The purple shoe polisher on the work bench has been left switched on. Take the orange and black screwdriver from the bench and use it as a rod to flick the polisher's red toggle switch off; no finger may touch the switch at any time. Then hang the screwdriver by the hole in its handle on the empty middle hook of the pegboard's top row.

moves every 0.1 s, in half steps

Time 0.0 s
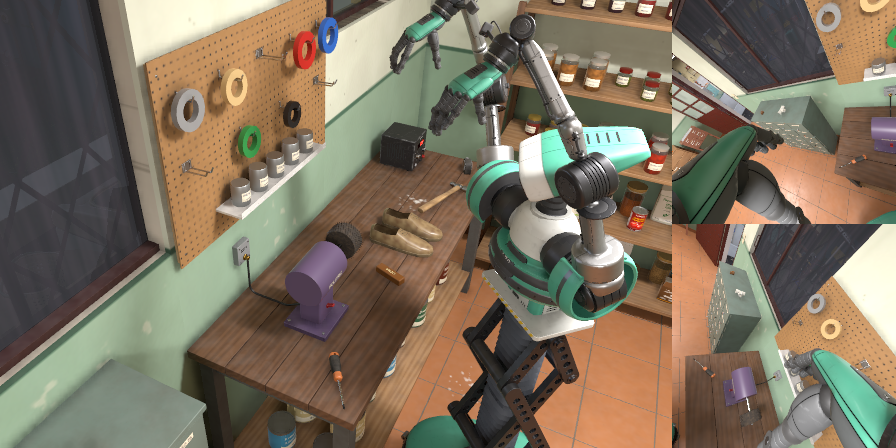C535 R553635625501600500405501468096t515488623i521606624m504606625r487607622l472604602e611660652 L565635538500600500595500532096t515512623i521394624m504394625r487393622l472396602e628650506

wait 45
Ri501500500r500495501
Rm501500500r500472499l501485506
Ri502500500m502500500r501440477l505454502
Rm502500500r502442452l507437477
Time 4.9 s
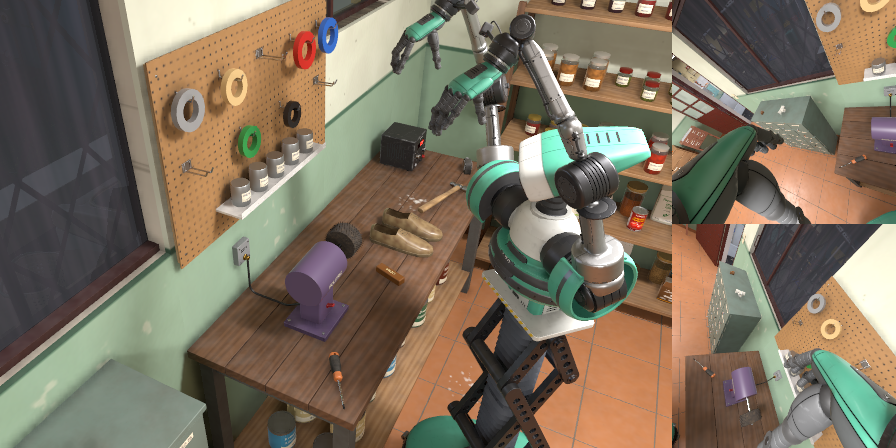C535 R553635625501600500405501468096t515488623i522605624m505606625r485573619l473585609e611660652 L565635538500600500595500532096t515512623i521394624m504394625r487393622l472396602e628650506

Rr505467448l506453454
Rr502492471l504482458
Rr500500489
Rl501500496
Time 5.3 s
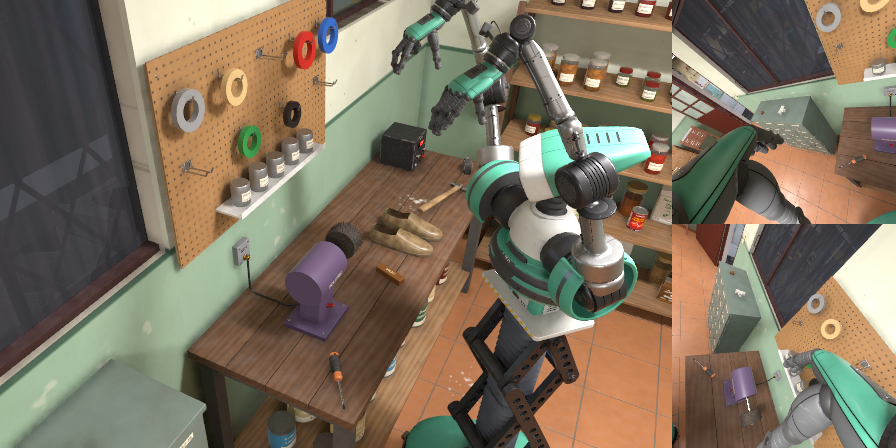C535 R553635625501600500405501468096t515488623i523606624m506606625r490540569l478539562e611660652 L565635538500600500595500532096t515512623i521394624m504394625r487393622l472396602e628650506

R500502500t500503501i500494501m500497500r500500497l501500497
R496510499499500502500t500509501i500488501m500491500r500500498
R492520498t500512501i501486501m500488500l500501498
R486536498499500504500t500511500i501488500m500488500
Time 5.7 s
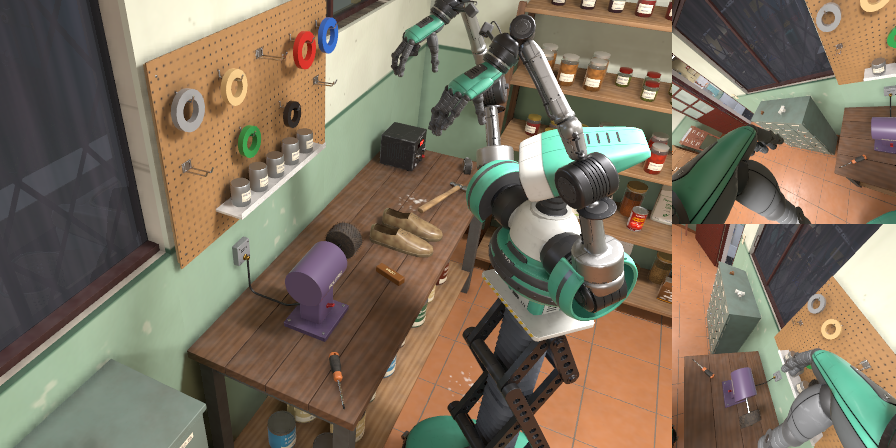C535 R552638625500600500405500468085t515496624i523594626m506598625r490540566l479539560e611661654 L565635538500600500595500532096t515512623i521394624m504394625r487393622l472396602e628650506

R480554498498500508500t500511500i500489500m500488500
R471574498497500510500t500513500i500496500m500488500
R466590496495500511500t500507500i500496500m500495500
R462606495494500513500t500505500i500496500m500495500
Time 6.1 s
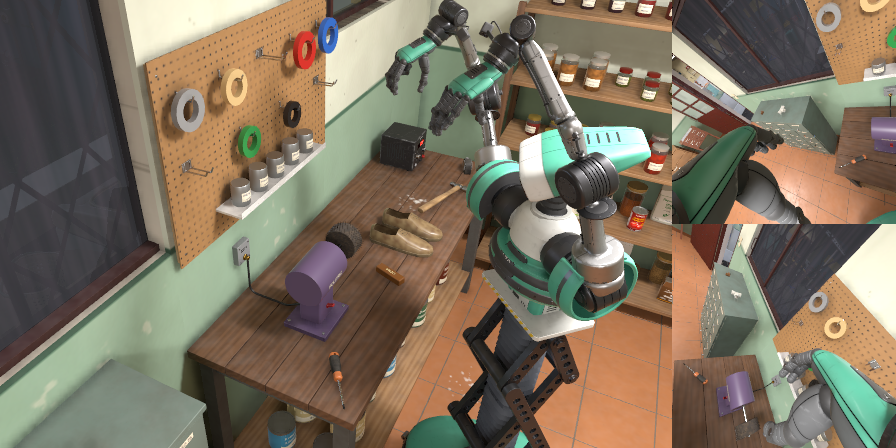C535 R546653624494600498405494468060t515510624i524585626m506584625r490540566l479539560e610673666 L565635538500600500595500532096t515512623i521394624m504394625r487393622l472396602e628650506

R458616494494500515500t500504500i500497500
R456620493495500515500t501518498i499491499m500490498r500500498l500500498
R457618491496500513500t500503500i500498500m500498500r499500500l501500500
R461608492497500512500t500497500i500501500m500501500r500500501l500500501
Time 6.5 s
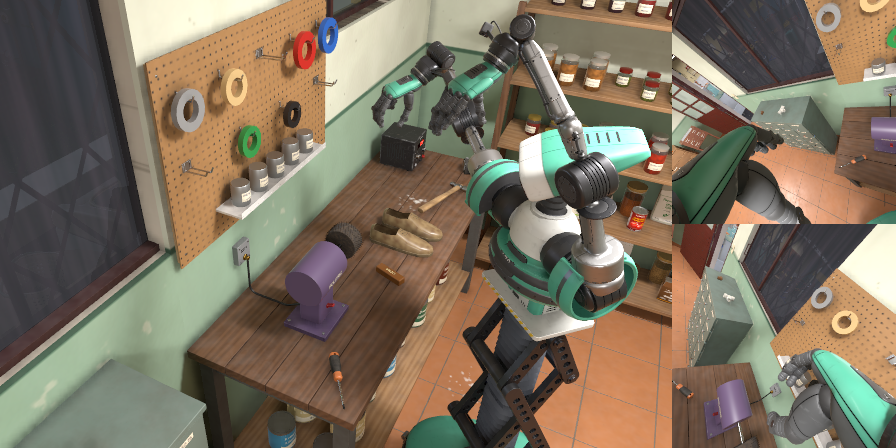C535 R537678622483598494407482469042t516521624i523577625m506578624r490540565l479539559e601698678 L565635538500600500595500532096t515512623i521394624m504394625r487393622l472396602e628650506

R463596491497500512500r500500501l500500501
R464596489497500512500e398654464
R459608490497500512500e436658456
R456620493497502512500e487652461
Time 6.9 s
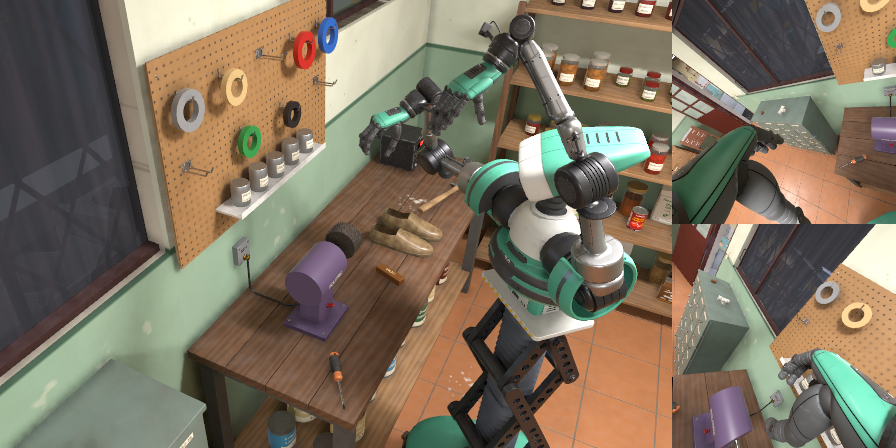C535 R528700619474596490409472469053t515513624i524581625m506581625r490540566l479539560e581732672 L565635538500600500595500532096t515512623i521394624m504394625r487393622l472396602e628650506

R456624493496502513500e524642461
R459622490499502512500e541630460
R464618481500502508500e548610458
R468616468501502504500e553586463
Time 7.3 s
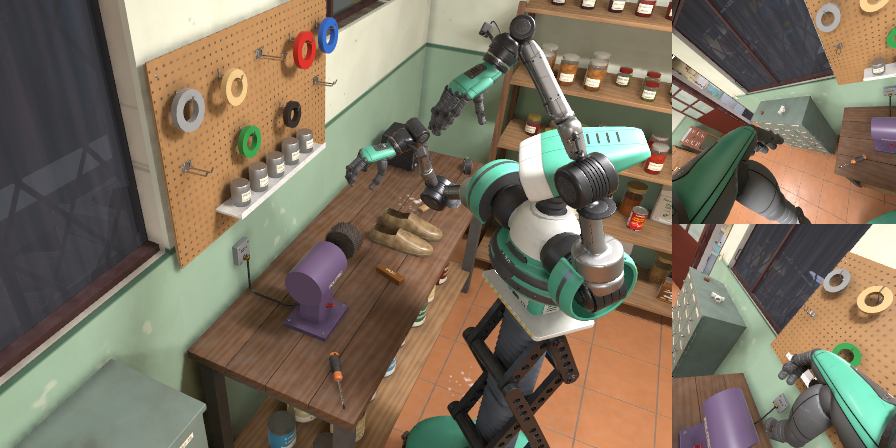C535 R519726616466593488411464471054t515513624i524581625m506581625r490540566l479539560e588760663 L565635538500600500595500531096t515512623i521394624m504394625r487393622l472396602e628650506

R471612456502502501500e548568464
R475610445503504497500e537552467
R480606434502504492500e524530476
R485604425503506488500e510516486
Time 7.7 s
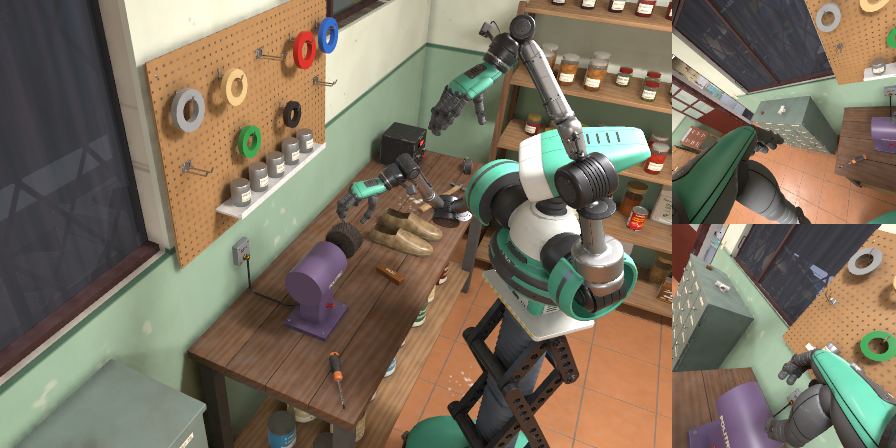C535 R514749605468594490410466472054t515513624i524581625m506581625r490540566l479539560e597771657 L565635538500600500595500532096t515512623i521394624m504394625r487393622l472396602e628650506

R486602421506506487500e494510486
R486600421506506487500
R487602419504506487500
R487602419504506487500
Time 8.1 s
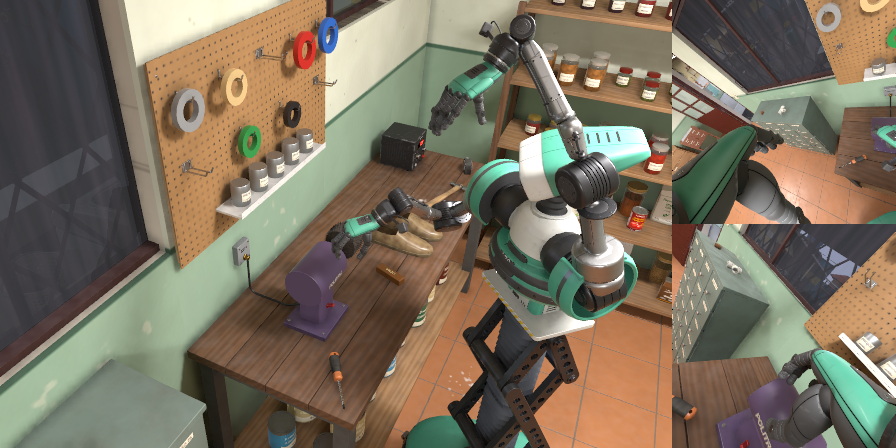C535 R512771588477597495406476475054t515513624i524581625m506581625r490540566l479539560e594774652 L565635538500600500595500532096t515512623i521394624m504394625r487393622l472396602e628650506

R487602419506506485500
R487602419506506485500
R487602419504506487500
R486602421504506487500
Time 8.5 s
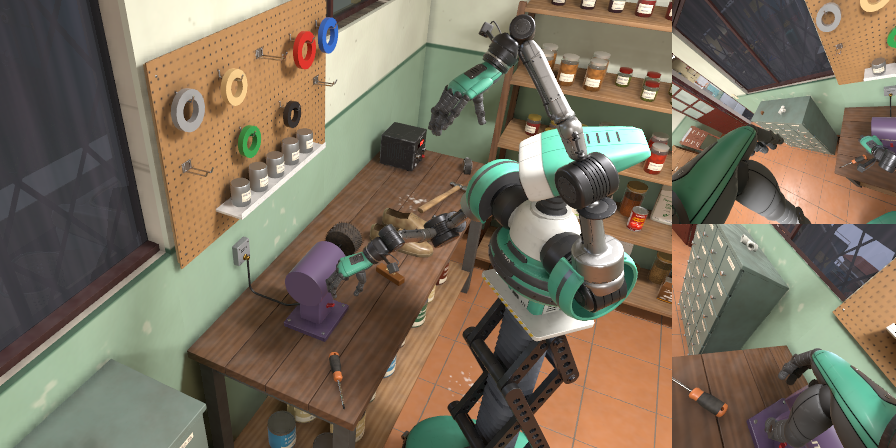C535 R510793571487599501403487478054t515513624i524581625m506581625r490540566l479539560e589780639 L565635538500600500595500532096t515512623i521394624m504394625r487393622l472396602e628650506

R487600425504506487500
R486598433503504488500
R487596446503504490500
R487594459502504492500
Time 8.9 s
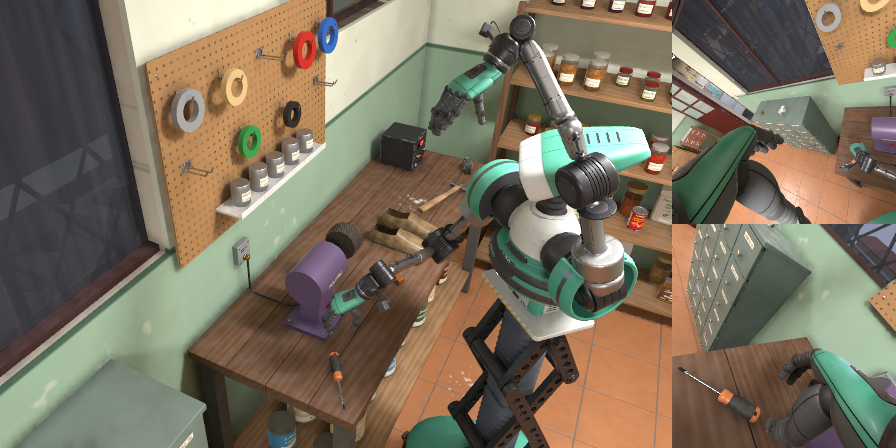C535 R508814556496600504402497481054t515513624i524581625m506581625r490540566l479539560e587784624 L565635538500600500595500532096t515512623i521394624m504394625r487393622l472396602e628650506

R485590473502504494500
R486584485501502496500
R488574497
R490562505
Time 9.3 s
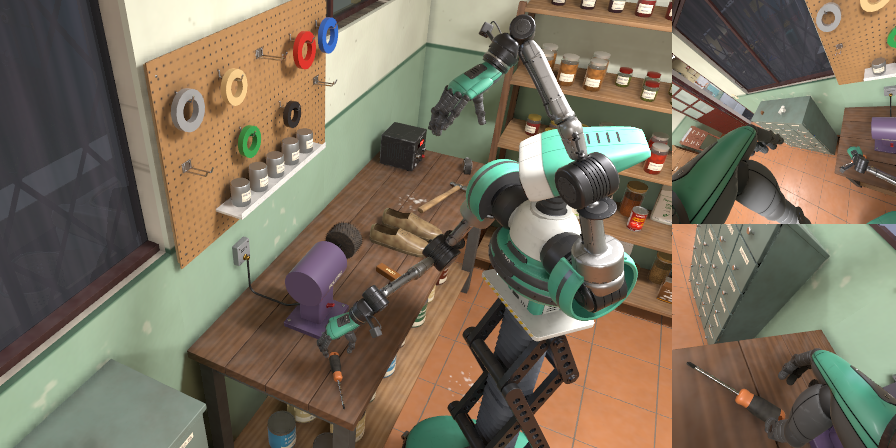C535 R506832552499600506402500482054t515513624i524581625m506581625r490540566l479539560e587785618 L565635538500600500595500532096t515512623i521394624m504394625r487393622l472396602e628650506

R492548506
R494536505
R497524503
R497514503
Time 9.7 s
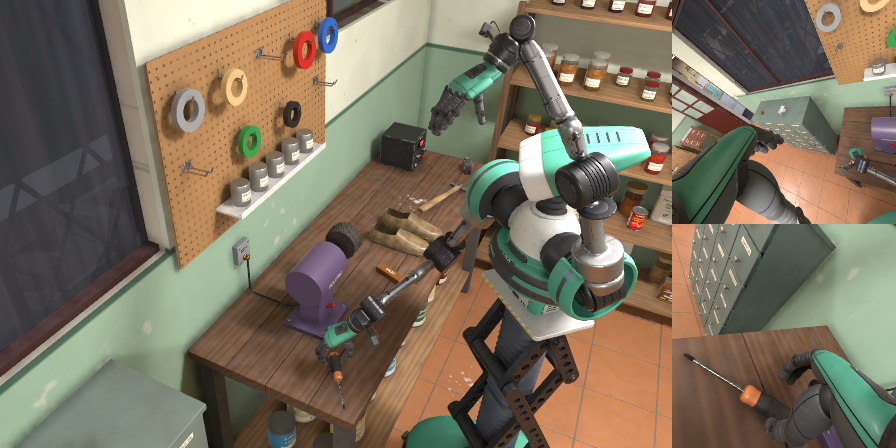C535 R505840552499600506402500482054t515513624i524581625m506581625r490540566l479539560e588785617 L565635538500600500595500532096t515512623i521394624m504394625r487393622l472396602e628650506

hold
hold
hold
hold
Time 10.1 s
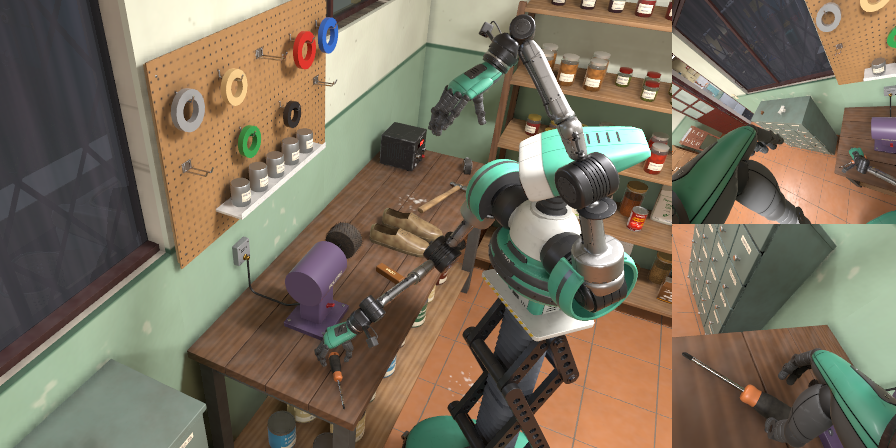C535 R504841552499600506402500482054t515513624i524581625m506581625r490540566l479539560e587785617 L565635538500600500595500532096t515512623i521394624m504394625r487393622l472396602e628650506

hold
R501504502
R503508505
R504510507500498500500
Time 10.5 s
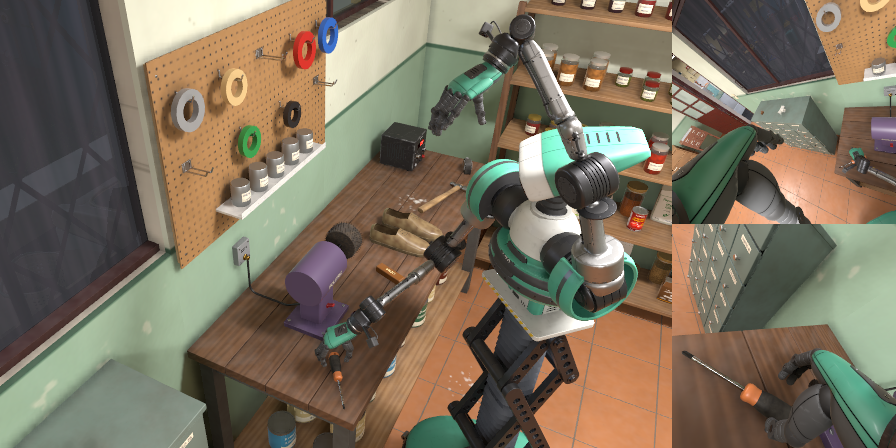C535 R504842553499600506402500483054t515513624i524581625m506581625r490540566l479539560e588786617 L565635538500600500595500532096t515512623i521394624m504394625r487393622l472396602e628650506

R504508507
R502508507
R501508504
R499510502
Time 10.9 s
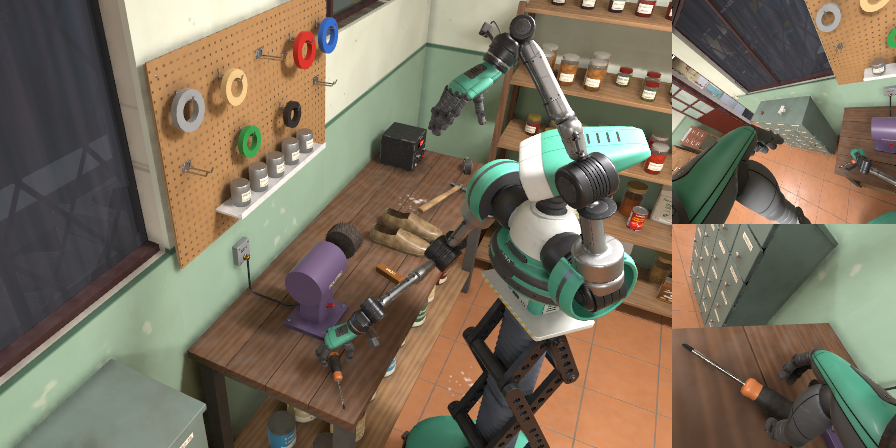C535 R505844554499600505402500482054t515513624i524581625m506581625r490540566l479539560e589786618 L565635538500600500595500532096t515512623i521394624m504394625r487393622l472396602e628650506

R500512500
R500512500
R500510500
R500510500
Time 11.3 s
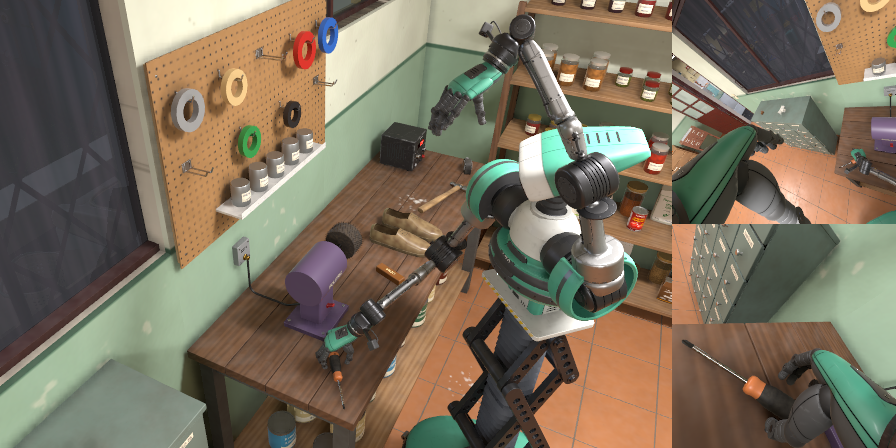C535 R505846554499600506402500482054t515513624i524581625m506581625r490540566l479539560e589786618 L565635538500600500595500532096t515512623i521394624m504394625r487393622l472396602e628650506

R501510498
R501510498
R500512500
R500512500
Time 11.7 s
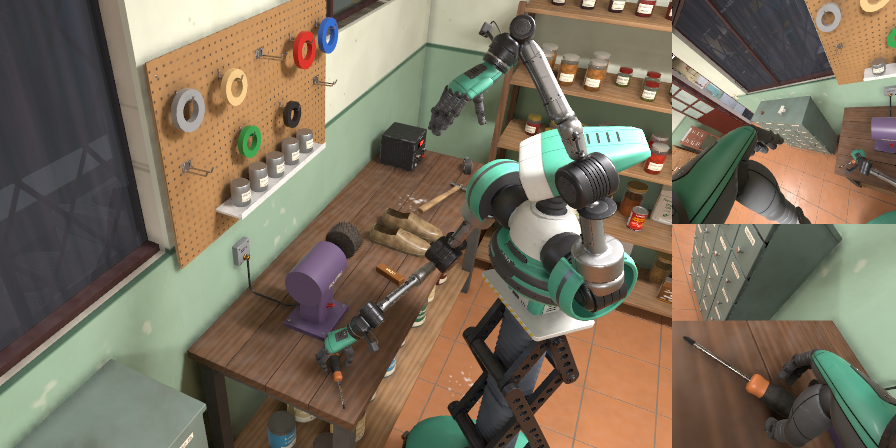C535 R505849554499600506402500482054t515513624i524581625m506581625r490540566l479539560e589786617 L565635538500600500595500532096t515512623i521394624m504394625r487393622l472396602e628650506

R500510500
R500510500
R500510500
R500510500
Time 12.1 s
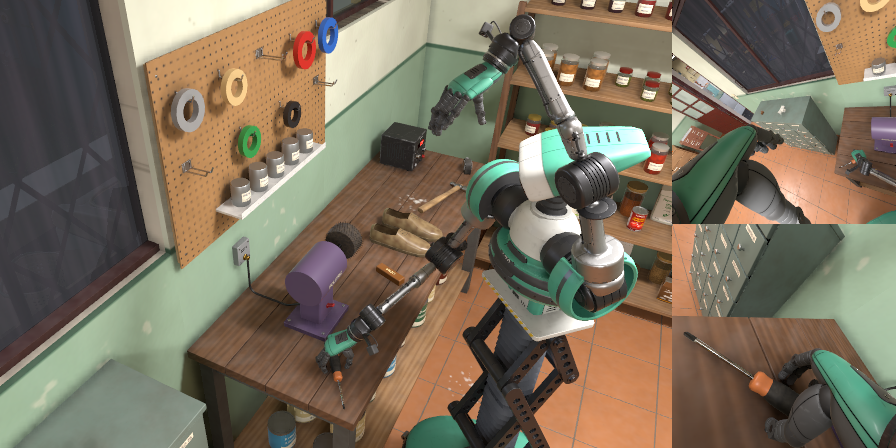C535 R505851554499600506402500482054t515513624i524581625m506581625r490540566l479539560e589786616 L565635538500600500595500532096t515512623i521394624m504394625r487393622l472396602e628650506

R500510500
R502500501
hold
hold
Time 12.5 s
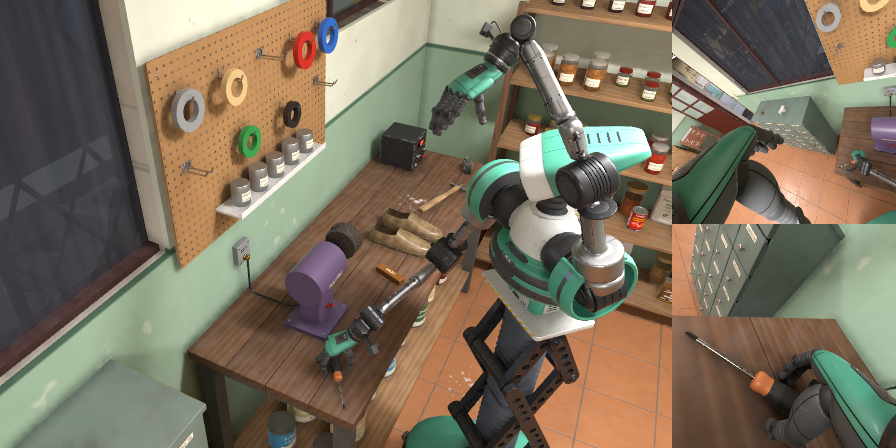C535 R505851554499600505402500482054t515512624i524581625m506581625r490540566l479539560e589786616 L565635538500600500595500532096t515512623i521394624m504394625r487393622l472396602e628650506

hold
hold
hold
Rt500506500i500496500m500496500
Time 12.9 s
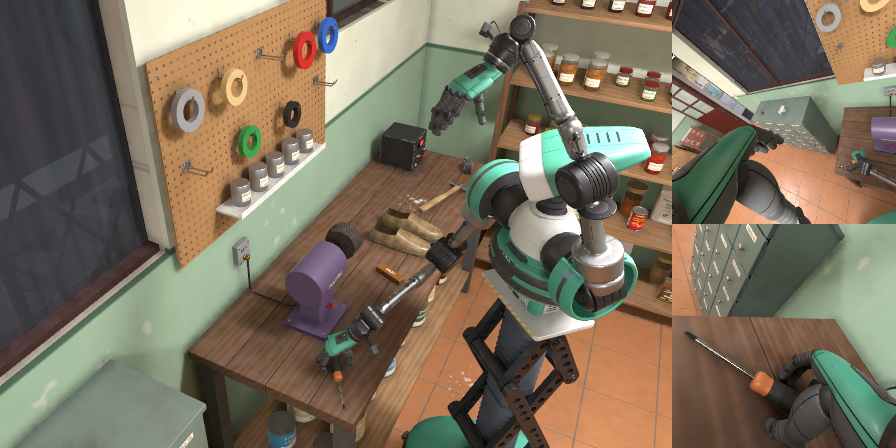C535 R505851554499600505402500482054t515512624i524581625m506581625r490540566l479539560e589786616 L565635538500600500595500532096t515512623i521394624m504394625r487393622l472396602e628650506

Ri500495500
Rt500506500i500495500m500495500
Rt500505500i500495500m500495500
Ri500495500
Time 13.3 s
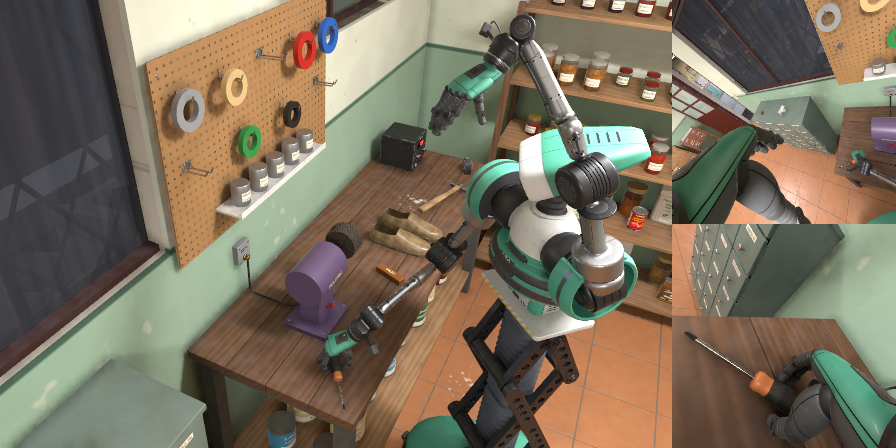C535 R505851554499600505402500482043t515518624i524576625m506576625r490540566l479539560e589786616 L565635538500600500595500532096t515512623i521394624m504394625r487393622l472396602e628650506

Rt500504500i500495500m500496500
Rt500504500i500495500m500496500
Rt500504500i500495500m500496500
Rt500504500i500495500m500496500
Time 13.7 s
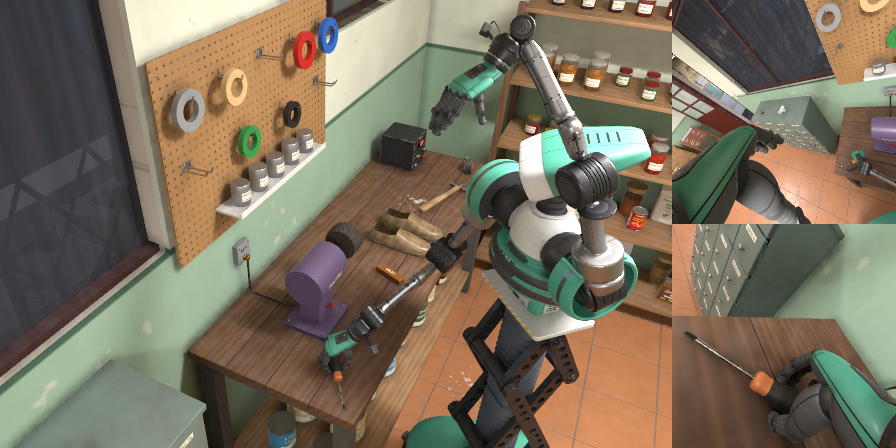C535 R505851554499600505402500482034t515521624i524570625m506571625r490540566l479539560e589786616 L565635538500600500595500532096t515512623i521394624m504394625r487393622l472396602e628650506

Rt500505500i500495500m500496500
Rt500505500i500494500m500496500
Rt500505500i500494500m500496500
Rt500505499i500497499m500499500
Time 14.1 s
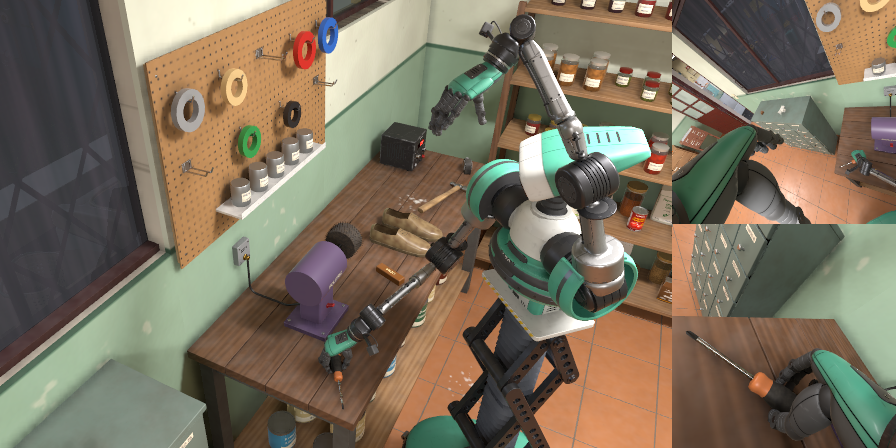C535 R505851554498600505402499482028t515523625i524566626m506567625r490540566l479539560e589786616 L565635538500600500595500532096t515512623i521394624m504394625r487393622l472396602e628650506

Rt502522494i498489497m500492497r500500498l500500498
Rt504537485i497482493m500484493r500500497l501500497
Rt505544480i497477491m499480491r500500497
Rt505541481m499480491r500500497l501501497
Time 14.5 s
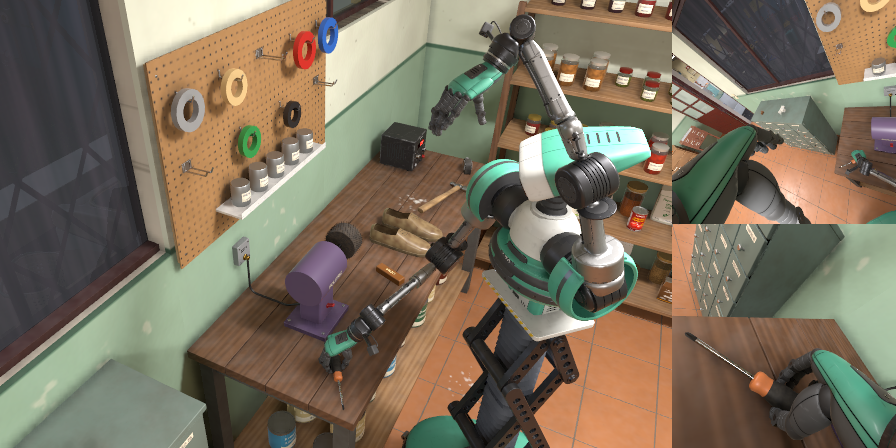C535 R505851554498600505402499482024t515527624i524565626m506566625r490540563l479539557e589786616 L565635538500600500595500532096t515512623i521394624m504394625r487393622l472396602e628650506

Rt505541480i496476490m499479490r500500497
R500500500r500500497l500500498
Rr500500497l500500498
hold
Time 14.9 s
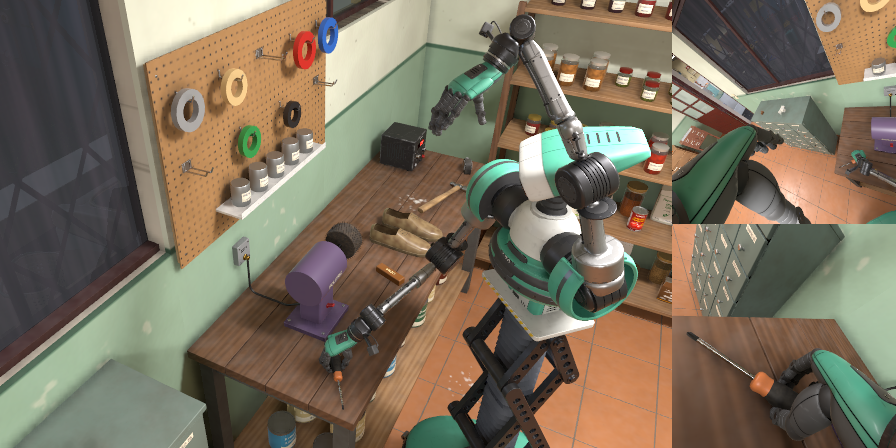C535 R505851554498600505402499482023t515527624i521565625m507565624r490540560l479540554e589786616 L565635538500600500595500532096t515512623i521394624m504394625r487393622l472396602e628650506

Rr500501497l500501498
hold
hold
Rt506542480i500476491r500501499l500501498
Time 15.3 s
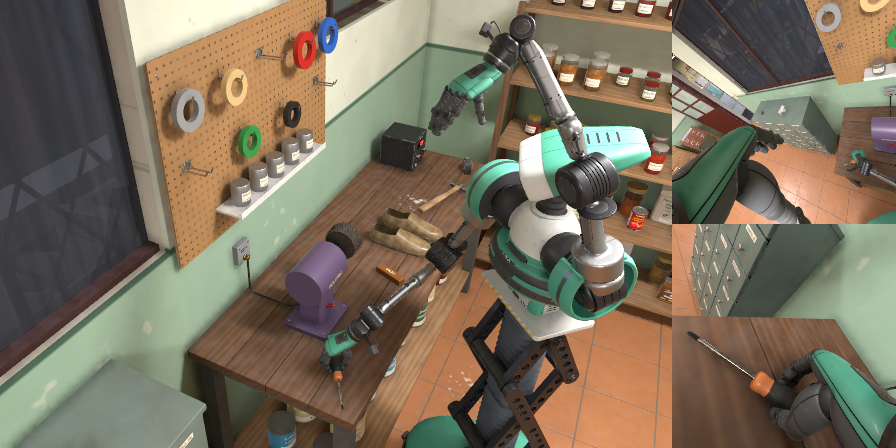C535 R505851554498600505402500482023t515527624i521565625m507565624r490541557l478541552e589786616 L565635538500600500595500532096t515512623i521394624m504394625r487393622l472396602e628650506

hold
hold
Ri495478492r499501499
hold
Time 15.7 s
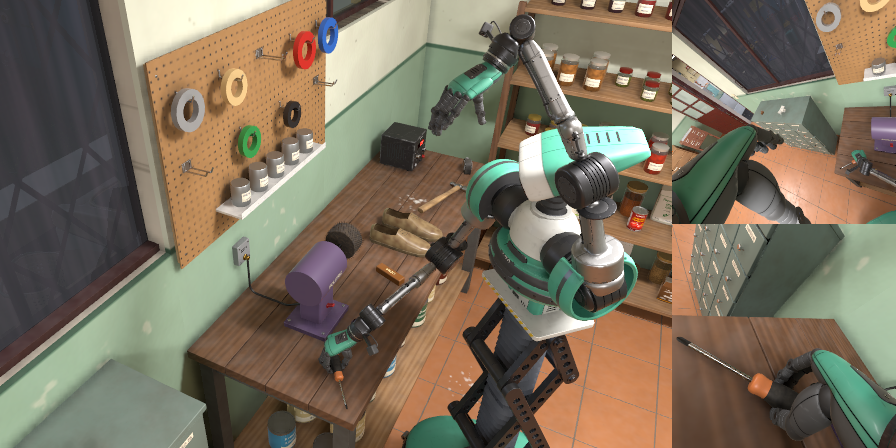C535 R505851554498600505402499482023t515526624i526563625m508565624r490542557l478542551e589786616 L565635538500600500595500532096t515512623i521394624m504394625r487393622l472396602e628650506

hold
hold
hold
hold
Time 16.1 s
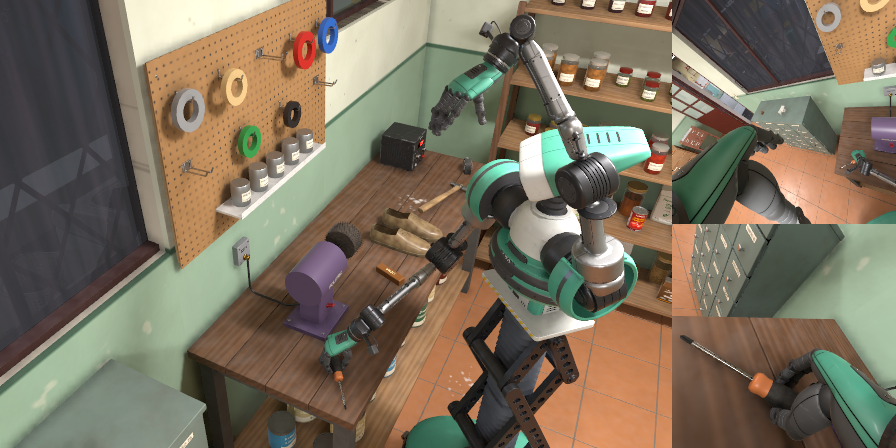C535 R505851554498600505402499482023t515527624i524564626m507565624r490542556l478542551e589786616 L565635538500600500595500532096t515512623i521394624m504394625r487393622l472396602e628650506

hold
hold
hold
hold
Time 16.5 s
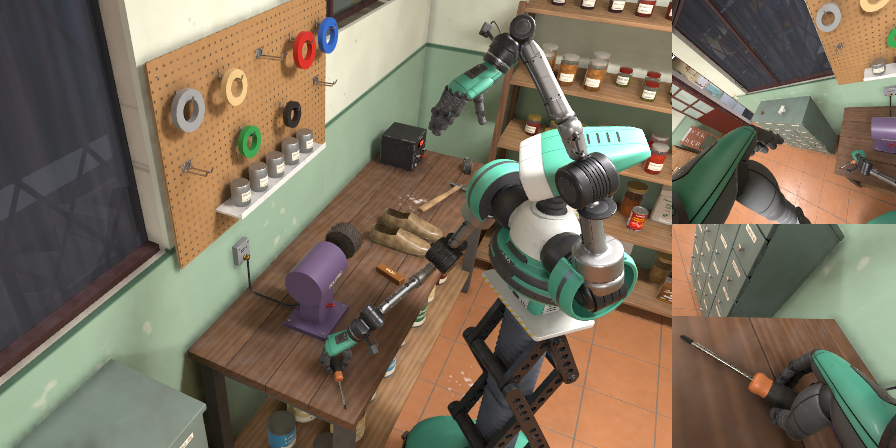C535 R505851554498600505402499482023t515527624i524564626m507565624r490542556l478542551e589786616 L565635538500600500595500532096t515512623i521394624m504394625r487393622l472396602e628650506

hold
hold
Rt507542480i496478491r500501500
hold
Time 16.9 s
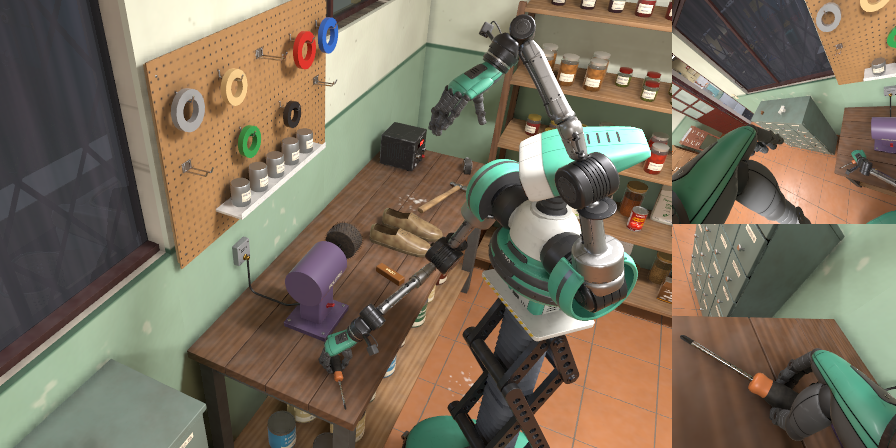C535 R505851554498600505402499482023t515527624i524564626m507565624r490542556l478542551e589786616 L565635538500600500595500532096t515512623i521394624m504394625r487393622l472396602e628650506

hold
hold
hold
hold
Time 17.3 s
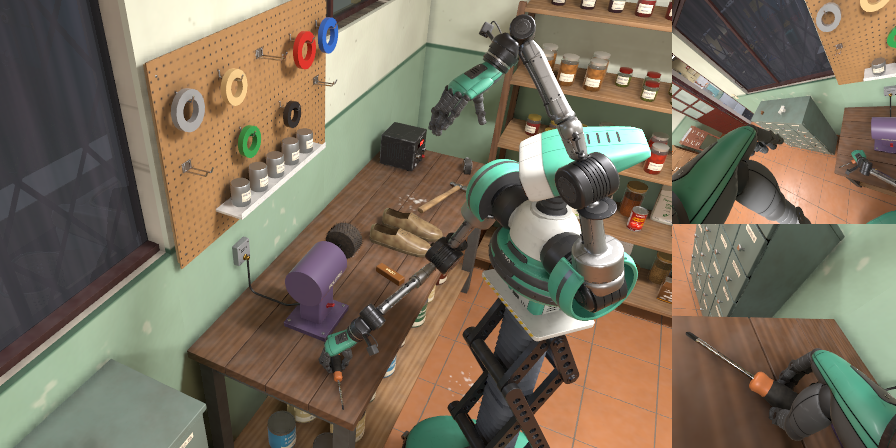C535 R505851554498600505402499482023t516526624i523564626m507565624r490543556l478542551e589786616 L565635538500600500595500532096t515512623i521394624m504394625r487393622l472396602e628650506

hold
hold
hold
hold
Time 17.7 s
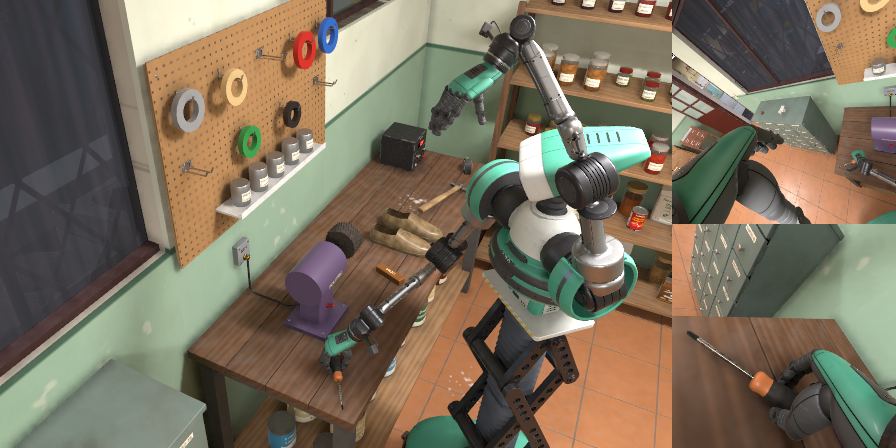C535 R505851554498600505402499482023t516526624i522564626m507565624r490543556l478542551e589786616 L565635538500600500595500532096t515512623i521394624m504394625r487393622l472396602e628650506

hold
hold
R500488500
R502474501501496498500
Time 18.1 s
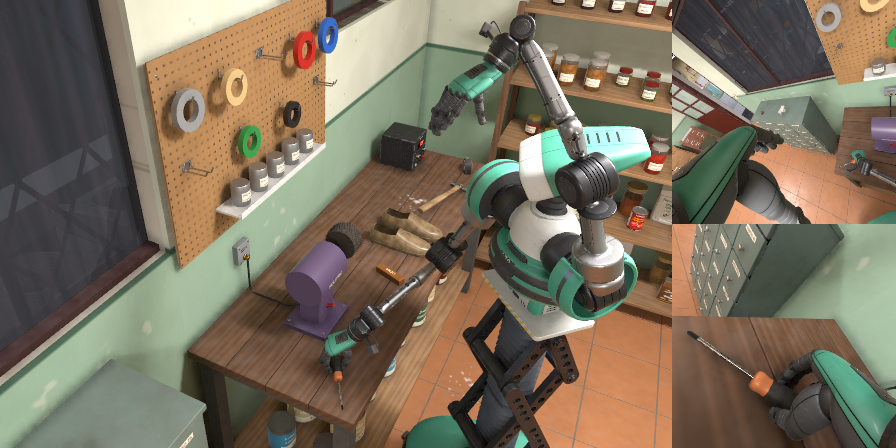C535 R505851554499600505402500482023t516526624i522564626m507565624r490543556l478542551e589786616 L565635538500600500595500532096t515512623i521394624m504394625r487393622l472396602e628650506

R505460497500488500500
R508452494500480500500
R515452492500466500500
R520458489500452500500
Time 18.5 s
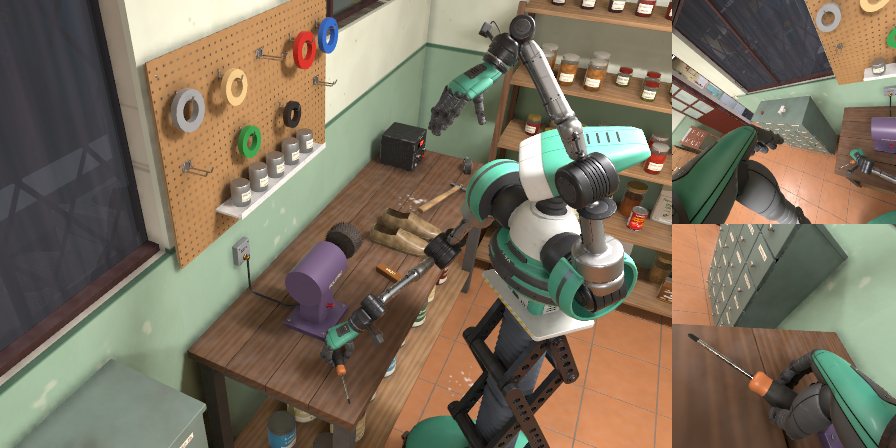C535 R507841553498600505406500467023t516526624i522564626m507565624r490543556l478542551e588785622 L565635538500600500595500532096t515512623i521394624m504394625r487393622l472396602e628650506

R522472490500444500500
R521484492500438500500
R519492493500436500500
R516496494500436500500
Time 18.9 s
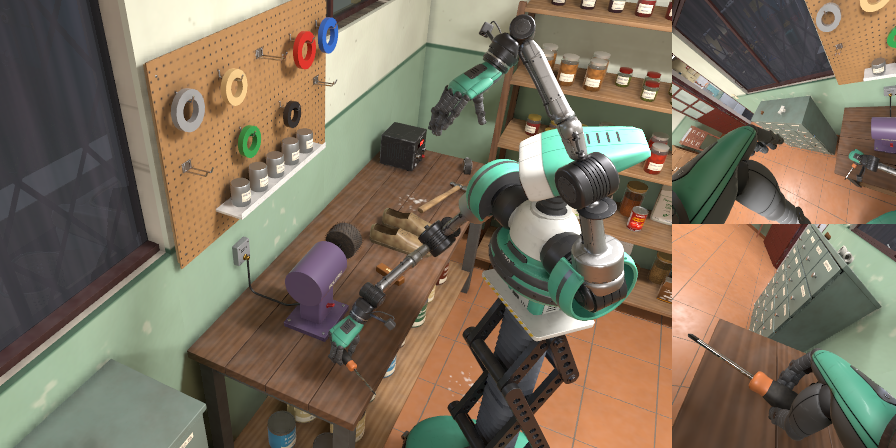C535 R511838552495600505429500430023t516526624i522564626m507565624r490543556l478542551e584780632 L565635538500600500595500532096t515512623i521394624m504394625r487393622l472396602e628650506

R516498494499436498500
R518498497499436498500
R516500496500436500500
R516504496500436500500
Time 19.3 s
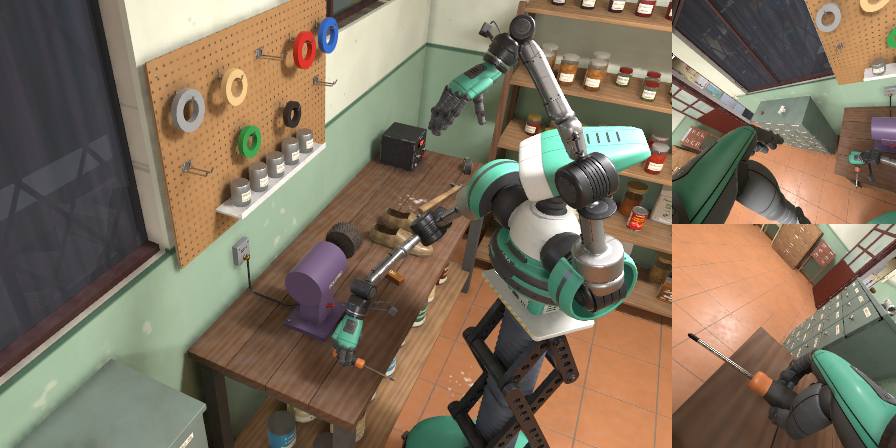C535 R515838551494600503468500405023t516526624i522564626m507565624r490543556l478542551e576773636 L565635538500600500595500532096t515512623i521394624m504394625r487393622l472396602e628650506

R516506494498436499500
R516508496501436498500
R516512496501436498500
R516516494500434500500t504542480m498481492
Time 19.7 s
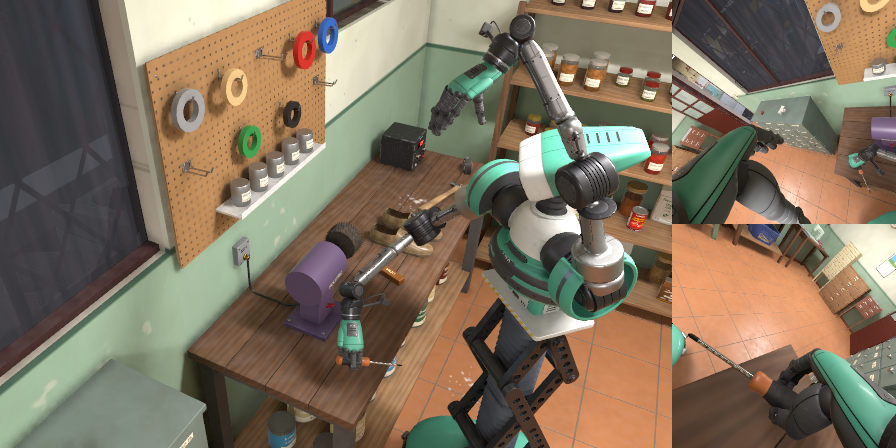C535 R518839550494600499515500401023t516526624i522564626m507565624r490543556l478542551e571771632 L565635538500600500595500532096t515512623i521394624m504394625r487393622l472396602e628650506

R518518495500434500500
R518516497500436500500
R516516496500440500500
R514518496500446500500
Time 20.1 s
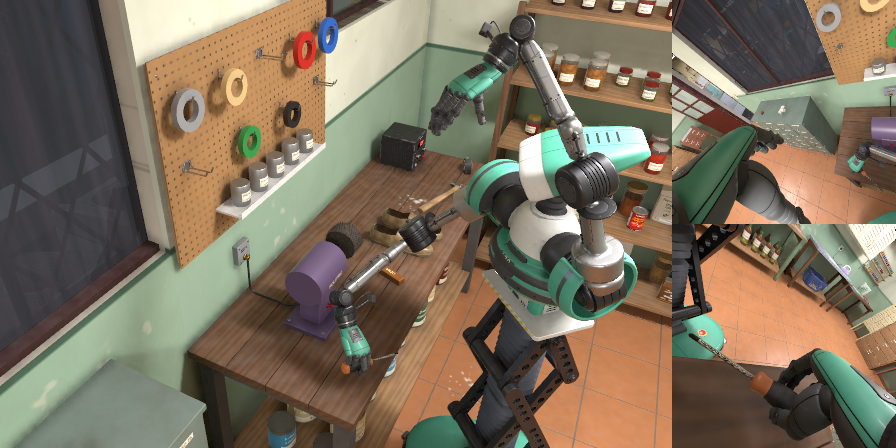C535 R522843549495600496558500419023t515526624i522564626m505565624r490543556l478542551e566770621 L565635538500600500595500532096t515512623i521394624m504394625r487393622l472396602e628650506

R511522497502458501500
R507526498502470501500
R504526499501484498500
R502522501500494500500
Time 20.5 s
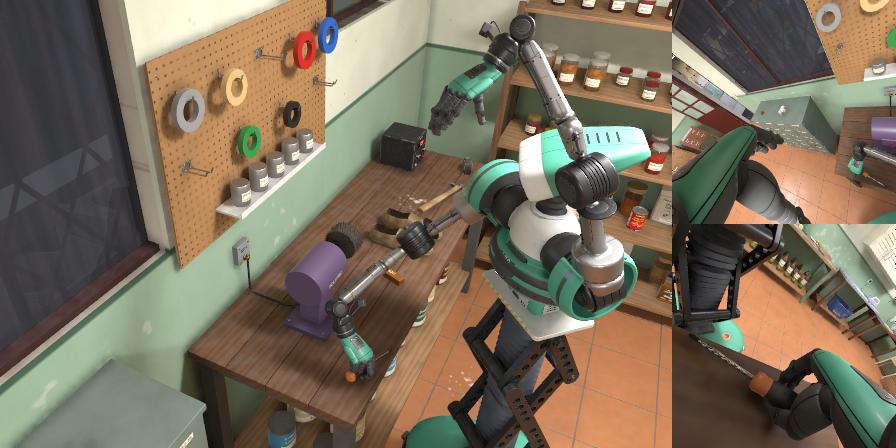C535 R524848548496600495575500434023t515526624i522564626m505565624r490543556l478542551e564769612 L565635538500600500595500532096t515512623i521394624m504394625r487393622l472396602e628650506

R502518501502498501500
R500512500
R500504500
hold
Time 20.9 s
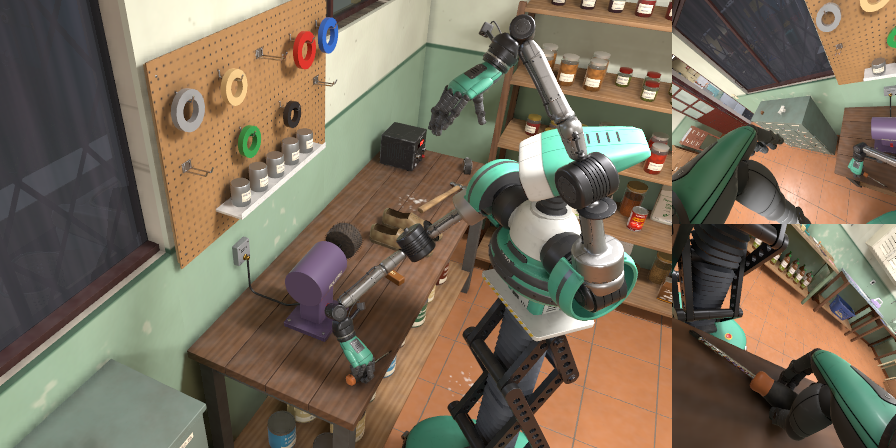C535 R524851549496600496576500435023t515526624i522564626m505565625r490543556l478542551e564769610 L565635538500600500595500532096t515512623i521394624m504394625r487393622l472396602e628650506

hold
Rt502527490i500485495m500488495
Rt500505499i500497499m500498499
Rt500499500i499501500m500501500
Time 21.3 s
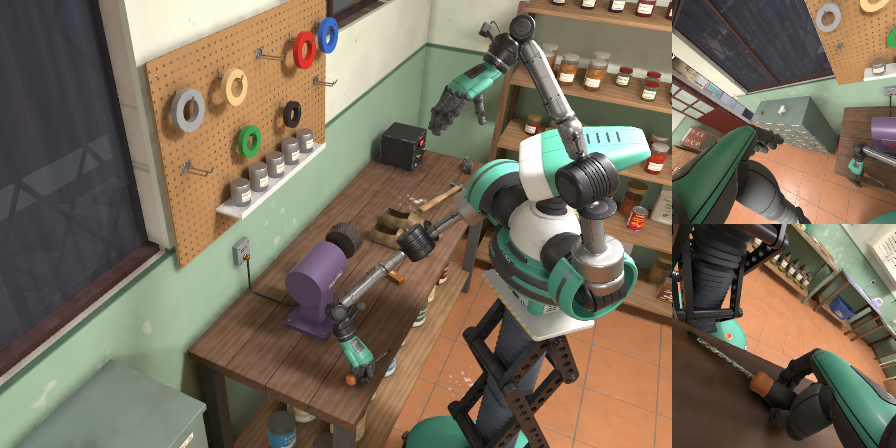C535 R524851549496600496576500435025t515525624i523564626m506565625r490543556l478542551e564769610 L565635538500600500595500532096t515512623i521394624m504394625r487393622l472396602e628650506

R500500500t500499500i499502500m500501500
Rt500499500i499502500m500502500
Ri500503500m500502500
Rt501495499i500508500m500507500r500499502l500499502
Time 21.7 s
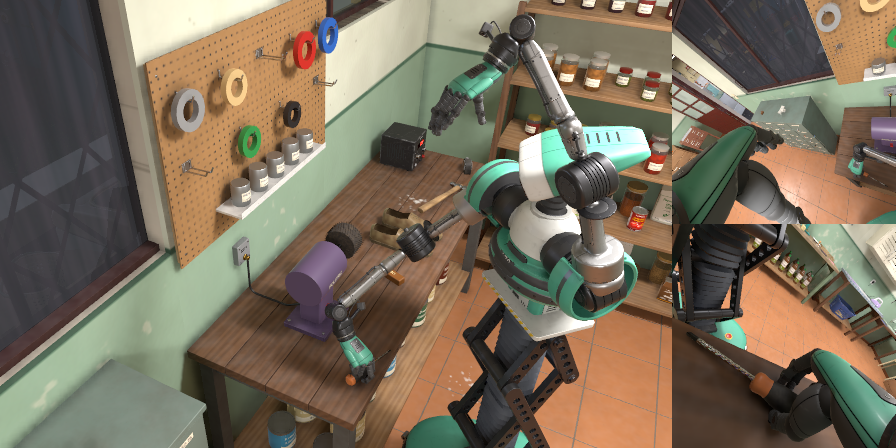C535 R524851549496600496576500435030t515523624i522567625m506568625r490543556l478542551e564769610 L565635538500600500595500532096t515512623i521394624m504394625r487393622l472396602e628650506

Rt501489499i501515499m500512500r500497504l500499503
Rt500491500i501516499r500498506l501497504
Rt500495500m501506500r500499503l501499505
Ri501501500r500500502
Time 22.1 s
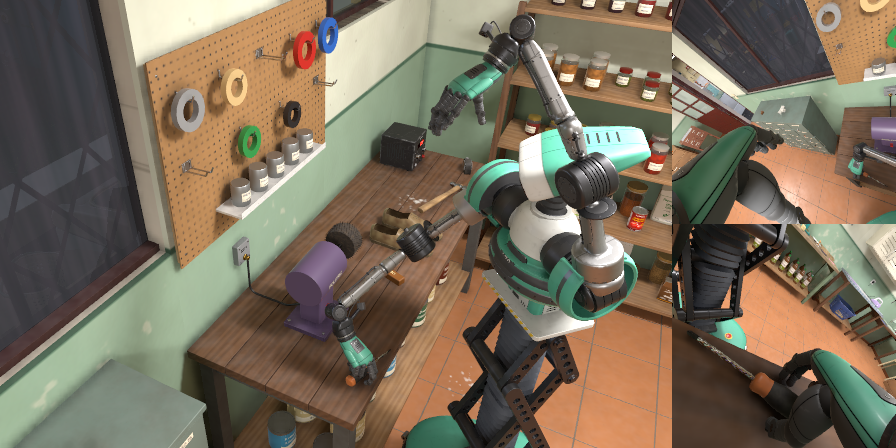C535 R524851549496600496576500435053t515513624i523583625m506579625r490540562l479539555e564769610 L565635538500600500595500532096t515512623i521394624m504394625r487393622l472396602e628650506

Rt500501500i501497501r500500502l500500503
R500494500t500499501i500498501m500502501
R500482500m500502500r500500502l500500502
R500470500500504500500t500499500r500500502
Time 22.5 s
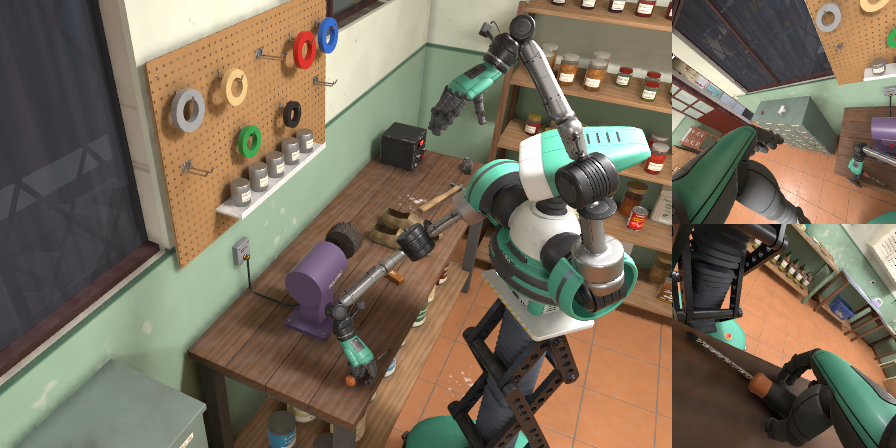C535 R524850549496600496576500435053t515513625i523581625m506581626r490540564l478539558e564769611 L565635538500600500595500532096t515512623i521394624m504394625r487393622l472396602e628650506

R499458502499512498500r500500502
R499456502499524496500r500500502
R500460500500538494500
R500470500500548492500
